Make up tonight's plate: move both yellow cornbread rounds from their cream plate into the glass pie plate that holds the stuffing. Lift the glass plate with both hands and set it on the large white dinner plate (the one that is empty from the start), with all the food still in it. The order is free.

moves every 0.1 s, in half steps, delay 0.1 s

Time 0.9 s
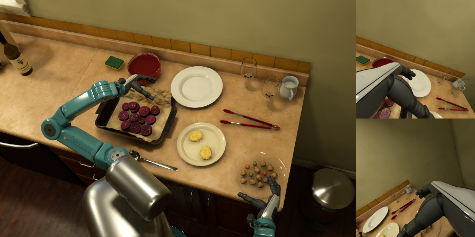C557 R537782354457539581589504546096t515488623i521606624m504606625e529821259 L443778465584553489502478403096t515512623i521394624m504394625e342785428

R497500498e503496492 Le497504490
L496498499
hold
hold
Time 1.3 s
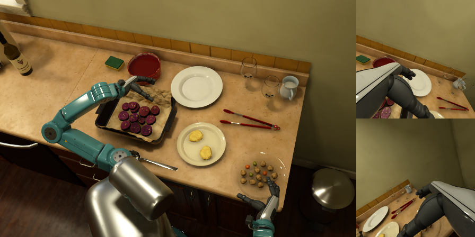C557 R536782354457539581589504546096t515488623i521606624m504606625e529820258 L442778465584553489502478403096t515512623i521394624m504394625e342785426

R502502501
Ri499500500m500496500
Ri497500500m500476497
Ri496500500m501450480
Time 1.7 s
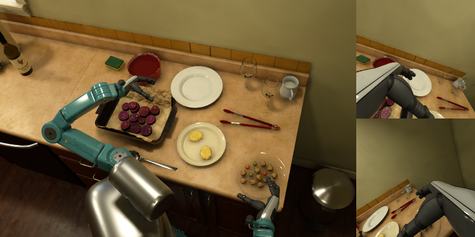C557 R537782354456539581589504546096t515488623i520606624m504598625e529820258 L442778465584553489502478403096t515512623i521394624m504394625e342785426

Ri495500500m502446456
Rm501467457
Rm501489475
Rm501497492
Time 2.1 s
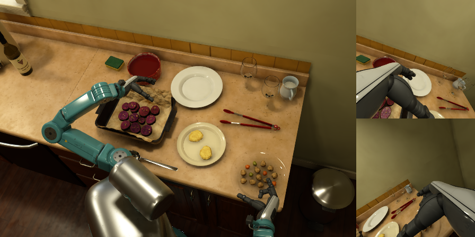C557 R537782354456539581589504546072t515488623i515605624m506545579e529820258 L442778465584553489502478403096t515512623i521394624m504394625e342785426

Rm501499495
hold
R500502503
R503506515500500503500
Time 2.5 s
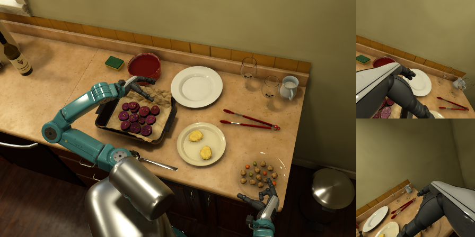C557 R537782354456539581589504546072t515488623i515605624m507544575e529820258 L442778465584553489502478403096t515512623i521394624m504394625e342785426

R506514535500500507500
R508522559500500513500
R505532585498500516500
R498544607495500516500e520504576
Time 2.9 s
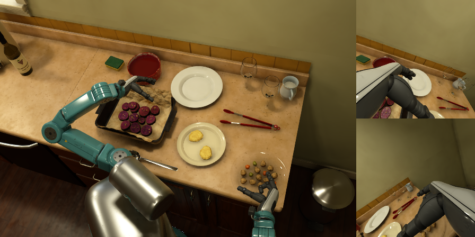C557 R538786366453535581588512546072t515488623i515605624m507544574e532822267 L442778465584553489502478403096t515512623i521394624m504394625e342785426

R485554627492500517500e519500587
R469564645491500515500e515498602
R449574655488500509500e506496613
R428582659486498502500e499492620
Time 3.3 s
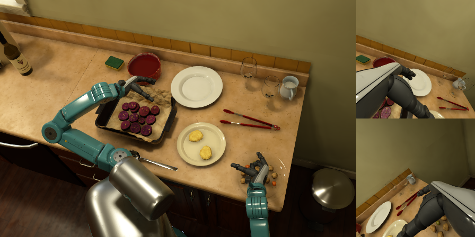C557 R531800396449536578586524545072t515488623i515605624m507544574e534821289 L442778465584553489502478403096t515512623i521394624m504394625e342785426

R409586655485498496500e489486623
R398590643486498489500e479482623
R390588627486496482500e469478615
R387584607490494477500e462476605
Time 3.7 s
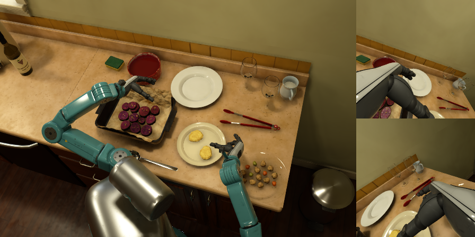C557 R509819426450548572586523545072t515488623i515605624m507544574e530818314 L442778465584553489502478403096t515512623i521394624m504394625e342785426

R392578588492494474500e458476594
R404570570496492472500e458480581
R417558552499492474500e460482565
R434546537500492480500e467484550
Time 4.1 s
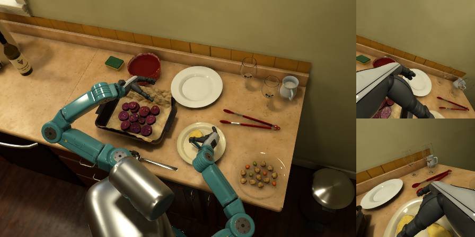C557 R488835441456559567586508550072t515488623i515605624m507544574e520813332 L442778465584553489502477403096t515512623i521394624m504394625e342785426

R452532526499494484500e474488538
R471520515500496490500e483494522
R488508506499498494500
hold
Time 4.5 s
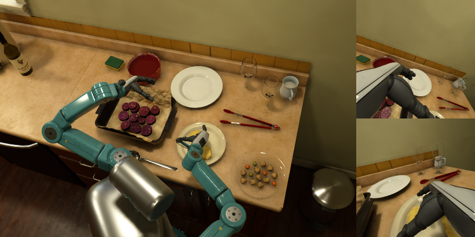C557 R481840445459563566585500553072t515488623i515605624m507544574e516811337 L442778465584553489502477403096t515512623i521394624m504394625e342785426

hold
hold
R500500500
Rt500503501i500493502
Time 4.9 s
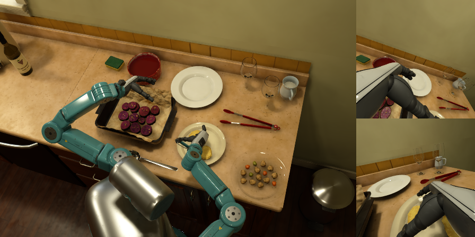C557 R481840445459563566585500553072t515488623i515605624m507544574e516811337 L442778465584553489502478403096t515512623i521394624m504394625e342785426

Rt500505502
hold
Rt500505500
Rt500503501i500497501m500500499
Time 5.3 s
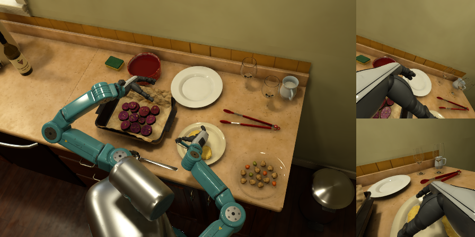C557 R481840445459563566585500553063t515494624i515599626m507544574e516811337 L442778465584553489502478403096t515512623i521394624m504394625e342785426

Rt500506501i500493501m500500497
Rt500502500i500499500m499500500
R503504500t500505500i500497500m500500499
R505508496503498500500t500500499i500500499m500500502
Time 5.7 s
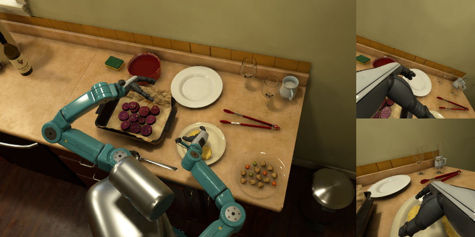C557 R481840445459563566585500553056t516498625i515595626m506544573e516811337 L442778465584553489502477403096t515512623i521394624m504394625e342785426

R506510495t500499500i500502500m500500501
R505510496t500499499i500503499
R503510500t500501500i500499500
R502510501t500506500i500494500m500500498
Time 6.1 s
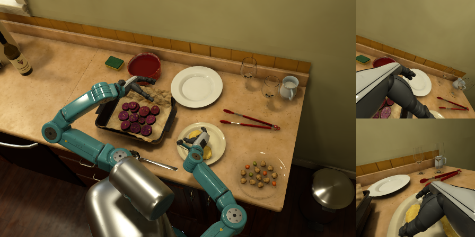C557 R482842444459563566585500553056t516499624i515595626m506544574e517813336 L442778465584553489502477403096t515512623i521394624m504394625e342785426

R500510500t500501500i500501500m500500501
R500510500t500501500i500501500m500500501
R500512500t500498500m500500501
R500512500
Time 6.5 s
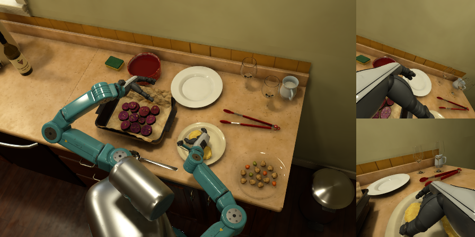C557 R482844444459563566585500553054t516500625i515594626m506544574e517815336 L442778465584553489502478403096t515512623i521394624m504394625e342785426

R500510500t499499500
R500508500
R500510500
R500510500
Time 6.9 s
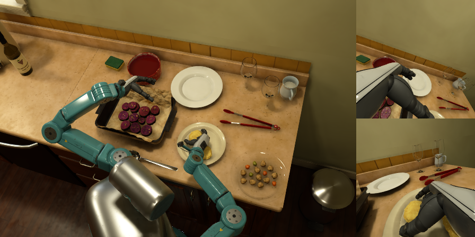C557 R482846444459563566585499553055t515499625i515594626m506544574e517816336 L442778465584553489502478403096t515512623i521394624m504394625e342785426

R500510500
R500512500
R500512500
hold
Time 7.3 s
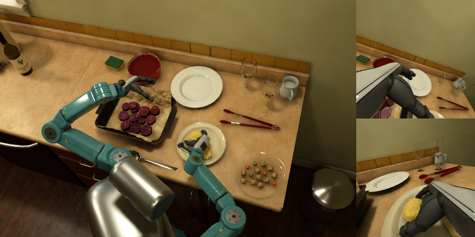C557 R482848444459562566585500553055t516499625i515594626m506544574e516817336 L442778465584553489502478403096t515512623i521394624m504394625e342785426

R500498500
hold
Ri500499499
hold
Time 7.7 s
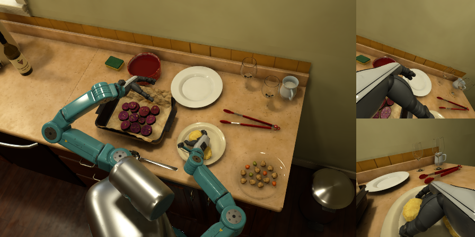C557 R482848444459563566585500553054t515499625i515594626m506544574e516817336 L442778465584553489502477403096t515512623i521394624m504394625e342785426

hold
hold
R505500504499500502500i500498501
R510502507498500503500t500504501i500493501m500500498
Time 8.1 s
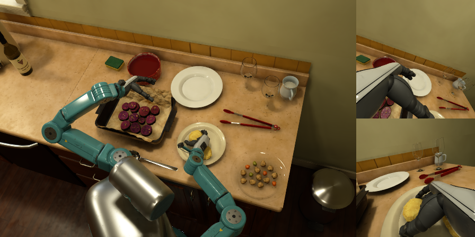C557 R482848444458563566585500553054t515499625i515593625m506544574e516817336 L442778465584553489502478403096t515512623i521394624m504394625e342785426

Rt500506501i500492501m500500497
Ri500493500m500500497
Rm500500497
Rt500503500m500500497
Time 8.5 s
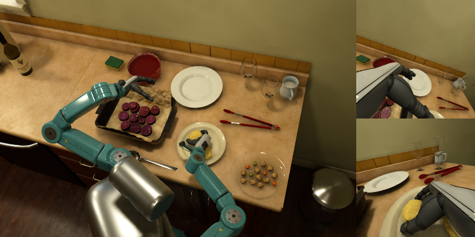C557 R483848445458563565585501553045t515504626i516585626m506544571e516817336 L442778465584553489502478403096t515512623i521394624m504394625e342785426

Rt500504500i500497500m500500497
Rm500500497
Ri500496500m500500497
Rt499503499m500500497
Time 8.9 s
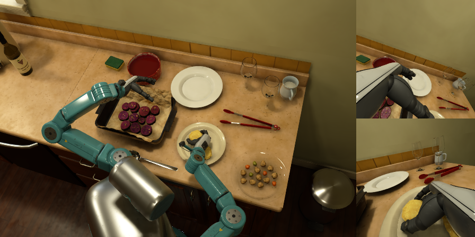C557 R483848445458563566585501553042t516507626i516584626m506544567e516817336 L442778465584553489502478403096t515512623i521394624m504394625e342785426

Rm500501498
R500500500t499504499i499496499
Rt500504499i500494499
Rt500506500i500493500
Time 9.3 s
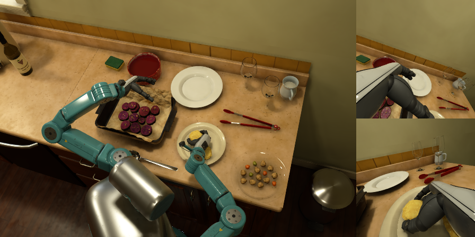C557 R483848445458563565585501553037t515511624i516580625m506545565e516817336 L442778465584553489502478403096t515512623i521394624m504394625e342785426

Rt500506500i500493500
Rt500507500i500493500
Rt500507499i500493499
Rt500507499i500493499
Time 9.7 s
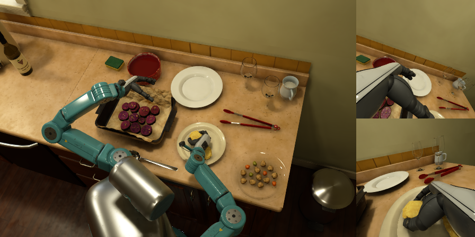C557 R483848445458563565585501553029t515516624i516574625m506545565e516817336 L442778465584553489502477403096t515512623i521394624m504394625e342785426

Rt500506499i500494499
Rt500506500i500494500
R500498500
Rt500505500i500495499
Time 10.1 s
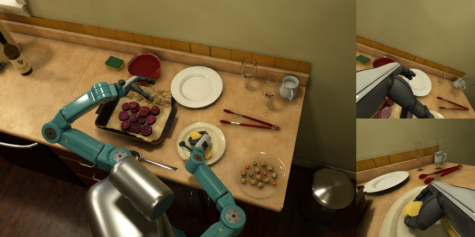C557 R483848445458563565585501553022t516520624i516570625m506545565e516817336 L442778465584553489502478403096t515512623i521394624m504394625e342785426

hold
Rm500499501
Ri500498500m500499502
Ri500498500
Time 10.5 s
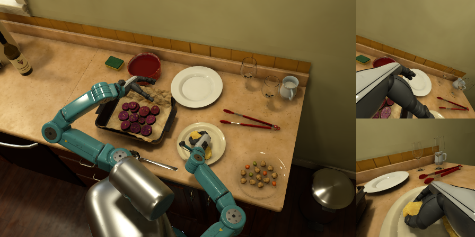C557 R483848445458563565585501553020t516521624i516569625m506544566e516817336 L442778465584553489502477403096t515512623i521394624m504394625e342785426

Rm500500502
Ri500497500
hold
Rt500503500i500496500
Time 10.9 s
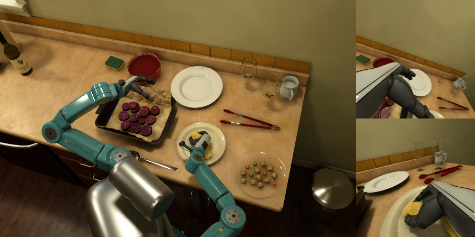C557 R483848445458563565585501553020t516522624i515569625m506544568e516817336 L442778465584553489502478403096t515512623i521394624m504394625e342785426

Rt500504499
hold
Rt500504500i501495499
hold
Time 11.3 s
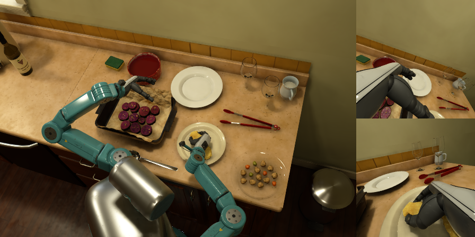C557 R483848445458563565585501553018t516523624i515567625m506544568e516817336 L442778465584553489502477403096t515512623i521394624m504394625e342785426

Ri500496499
Rt500504499i500496499
hold
R500498500t500504499
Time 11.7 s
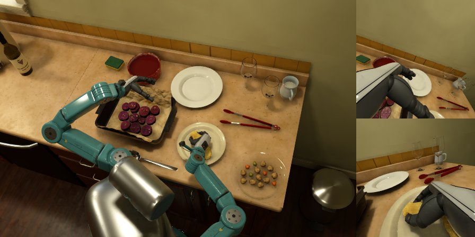C557 R483848445458563565585501553016t516524624i516566625m506544568e516817336 L442778465584553489502477403096t515512623i521394624m504394625e342785426

R500494500
R501488498
R506474495
R515458487
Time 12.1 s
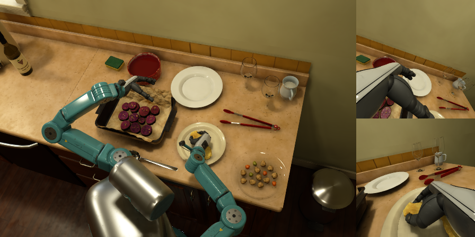C557 R484845445458563565585501553015t516525624i516566625m506544568e517815336 L442778465584553489502477403096t515512623i521394624m504394625e342785426

R534446468500498500500
R552442449
R566450437500496500500
R572462432
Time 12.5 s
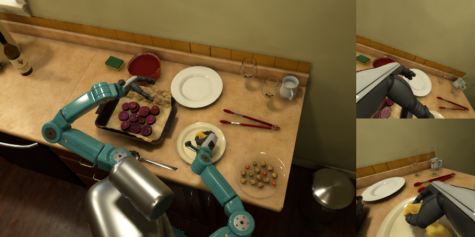C557 R494834435457563565584501554014t516525624i516565625m506544568e526807325 L442778465584553489502477403096t515512623i521394624m504394625e342785426

R575472429
R576482427500498500500
R577490426500496500500
R577494426500496500500
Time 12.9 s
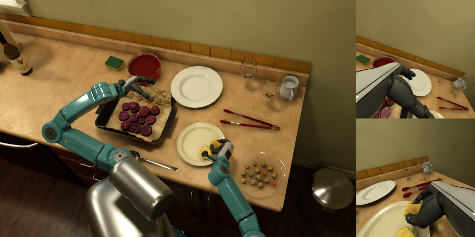C557 R511829420456563564583501556014t516525624i516565625m506544568e534804306 L442778465584553489502477403096t515512623i521394624m504394625e342785426

R577500426e515484408
R579506427500498500500e509484413
R577514426498496499500
R575522429
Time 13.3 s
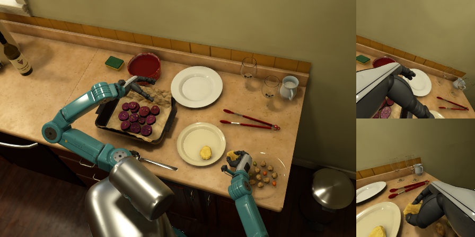C557 R528831404455563563582501558014t516526624i516565625m506544568e537802287 L442778465584553489502477403096t515512623i521394624m504394625e342785427

R565528439500498500500
R553534450500498500500
R538536464
R524534478500498500500
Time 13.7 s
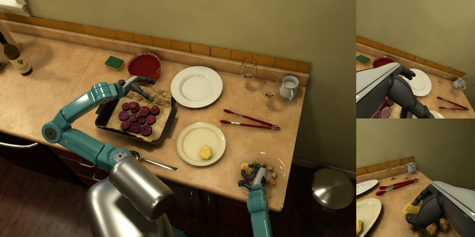C557 R540837393454563563581500559012t516527624i516564625m506544568e536803276 L442778465584553489502477403096t515512623i521394624m504394625e342785427

R513530490t500502500i500498500
R505522496
R501512498t499497501i499503501m500500501
Rt499488501i499514501m500500502
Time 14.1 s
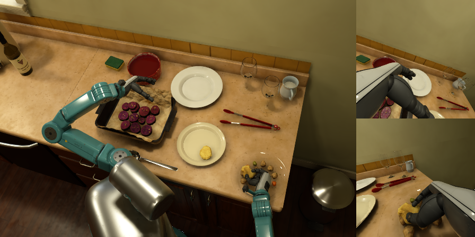C557 R541842392454563563581500559011t516527624i516563625m506544568e536805275 L442778465584553489502478403096t515512623i521394624m504394625e342785427

Rt499482501i499521501m500501504
Rt500483500i500520500m500501504
Rm500500505
Rt500496500i500504500m500499503
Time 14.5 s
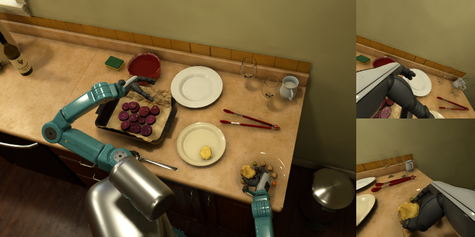C557 R541842392454563562581501559041t515509625i515586626m506544573e536806275 L442778465584553489502477403096t515512623i521394624m504394625e342785427

Rt500499500
Ri500499500
hold
hold
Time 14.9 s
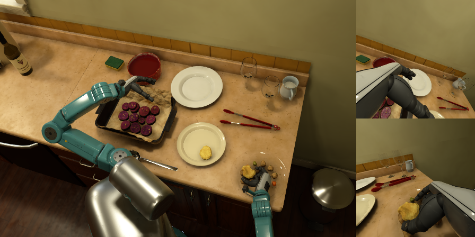C557 R541842392454563562581501559042t515508625i515586626m506543574e536805275 L442778465584553489502478403096t515512623i521394624m504394625e342785426

hold
R491482505500498500500t500494500i500506500e501484506
R479462514500496500500e501474511
R454454533500494500500
